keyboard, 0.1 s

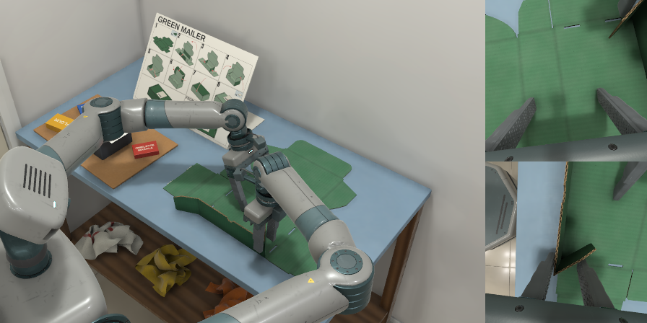R 58 1187 998, -4 100 3, 66 0 75, 40. L 46 1219 1190, 27 94 -23, -65 0 -76, 109. Base. Camera 1237, 0 67 74, 100 0 0

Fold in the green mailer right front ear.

R> a6 w2 x10
